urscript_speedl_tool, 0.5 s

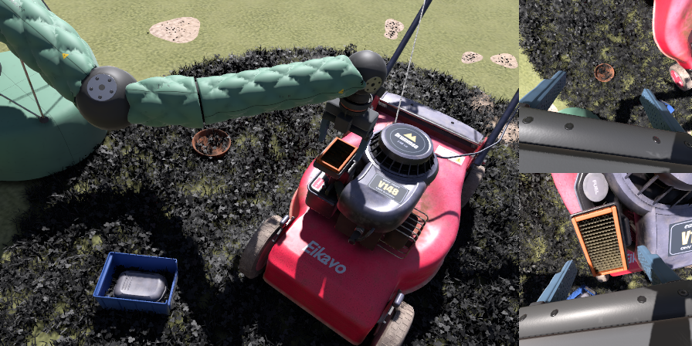R 246 642 666, 0 100 0, 80 0 -60, 90. L 110 407 1133, 0 100 0, 15 0 -99, 110. Camera 1060, 6 75 66, 100 -7 0

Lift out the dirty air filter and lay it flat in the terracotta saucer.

speedl(in_tool([0.015, -0.005, 0.038, 0.00, 0.00, -0.02]), a=5) # right
rq_move(73) # right
speedl(in_tool([0.000, 0.000, 0.000, 0.00, 0.00, 0.00]), a=5) # left
rq_move(0) # left
